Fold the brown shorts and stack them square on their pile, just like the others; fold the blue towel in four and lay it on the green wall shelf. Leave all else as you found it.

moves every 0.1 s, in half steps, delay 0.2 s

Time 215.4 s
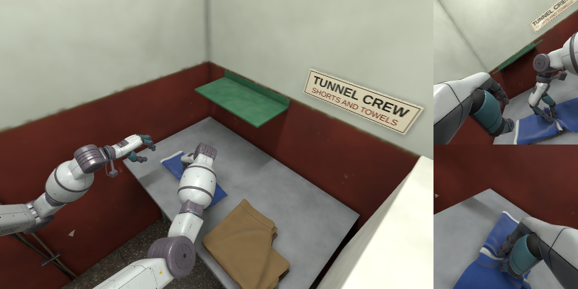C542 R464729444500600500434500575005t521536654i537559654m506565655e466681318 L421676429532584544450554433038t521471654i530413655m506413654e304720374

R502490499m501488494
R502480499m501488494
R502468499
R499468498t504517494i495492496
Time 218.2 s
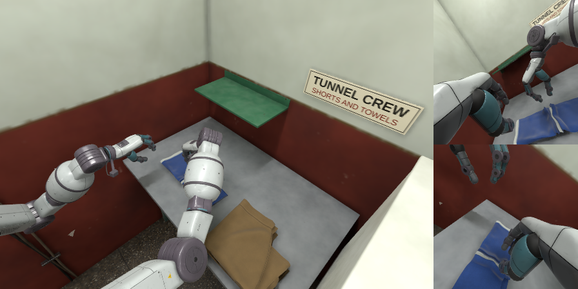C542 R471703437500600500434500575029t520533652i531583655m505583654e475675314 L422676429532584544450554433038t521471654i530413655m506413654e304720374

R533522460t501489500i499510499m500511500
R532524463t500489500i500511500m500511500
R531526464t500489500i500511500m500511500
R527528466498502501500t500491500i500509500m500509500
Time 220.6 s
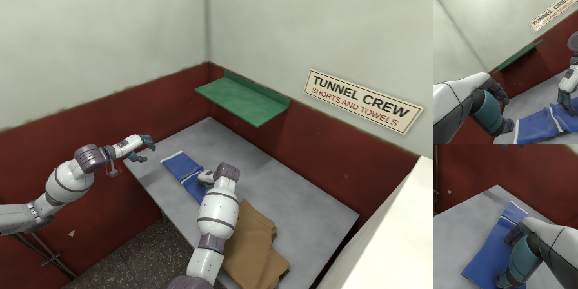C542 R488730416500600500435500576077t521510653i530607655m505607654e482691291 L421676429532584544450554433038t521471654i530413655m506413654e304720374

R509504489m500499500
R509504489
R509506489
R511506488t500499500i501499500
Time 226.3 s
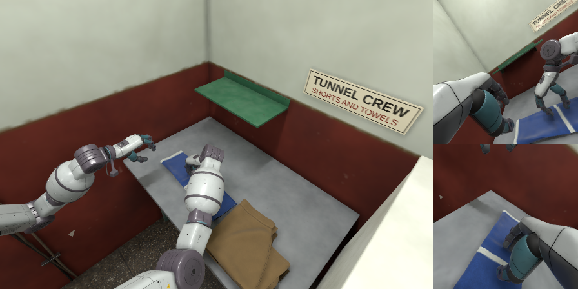C542 R472723435500600499435500576048t521523653i530592654m506592654e473684309 L422676429532584544450554433038t521471654i530413655m506413654e304720374

R498518501
R500522500
R500524500
R500518500
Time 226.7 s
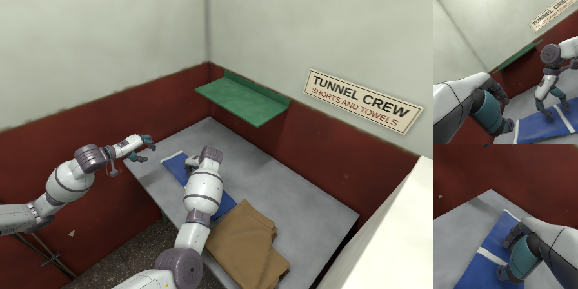C542 R471726436500600500435500576048t521523653i530592654m506592654e472685310 L422676429532584544450554433038t521471654i530413655m506413654e304720374

R500514500
R500512500
R500508500
hold
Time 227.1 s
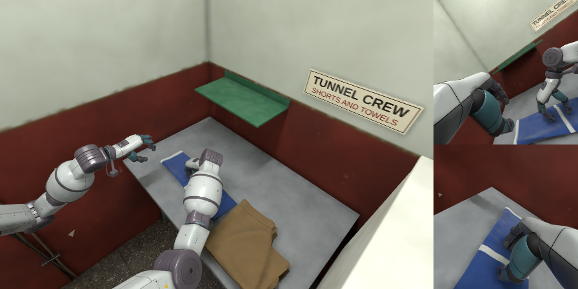C542 R471730436500600500435500576048t521523653i530592654m506592654e471686309 L422676429532584544450554433038t521471654i530413655m506413654e304720374

R500506500i499501500
Rm499501500
Rt500502500i500499500m499499500
Rt500506500i500495500m500495500
Rt500509500i500492500m500492500
Rt500507500
Rt501510498i500495499m500498499
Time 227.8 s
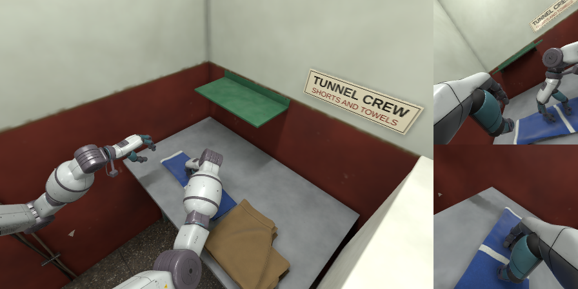C542 R471730436500600500435500576043t521526653i530589654m506590654e471686309 L421676429532584544450554433038t521471654i530413655m506413654e304720374

Rt502520495i500489497m500495498
Rt502526493i500485496m500492498
hold
Rt501513496i500491498m500494499
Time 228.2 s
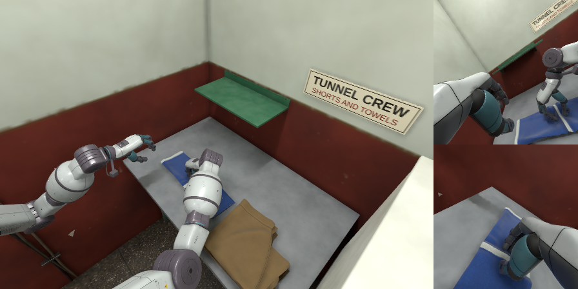C542 R471730436500600500435500576020t522540651i530580653m506584653e471686309 L422676429532584544450554433038t521471654i530413655m506413654e304720374

Rt501508498m500496500
Rt500505499i500494499
Rt500502500i500496500
Rt499499501i500498501m500499501
Rt499497502i500499501
Rt499497502i500500501
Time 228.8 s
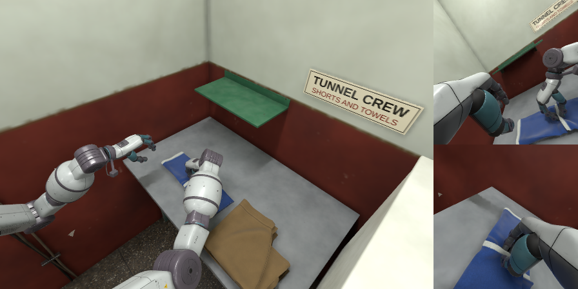C542 R471731436500600500435500576007t523548650i530575653m506577653e471686309 L422676429532584544450554433038t521471654i530413655m506413654e304720374

Rt499497501
Rm500499500
hold
Rt500498501
R500502500t500497501i500502501m500500501
R500492500t500490501i500508501m500506501
R500486500t500482501i500516501m500514501
R500484500t500480501i500518500m500515500
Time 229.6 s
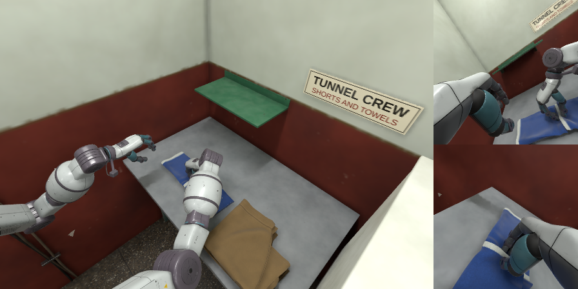C542 R471730436500600500435500576012t522543653i530575654m506577654e471686309 L421676429532584544450554433038t521471654i530413655m506413654e304720374

R498486501t500486500i500513500m500513500
hold
R500496500
hold
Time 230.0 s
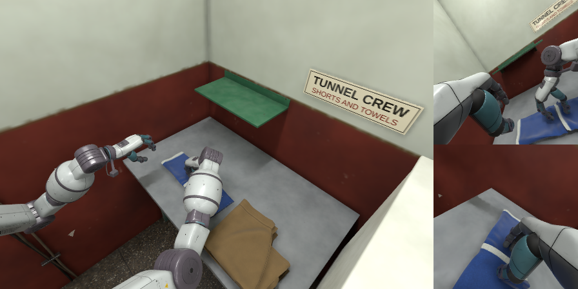C542 R471727436500600500435500576050t522523653i530593655m506593655e471685310 L422676429532584544450554433038t521471654i530413655m506413654e304720374

hold
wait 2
R498504501
R497508502
R498514501
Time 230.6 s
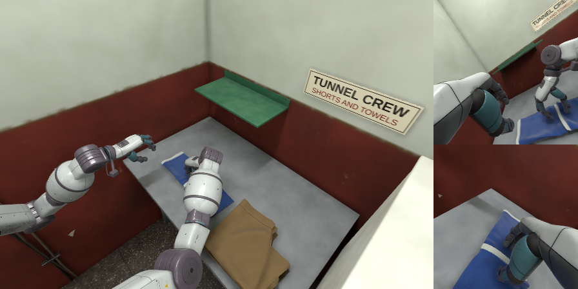C542 R471727436500600500435500576052t522522653i530594655m506595655e471685310 L422676429532584544450554433038t521471654i530413655m506413654e304720374

R500516500
R499516498
R499512498
R500508500
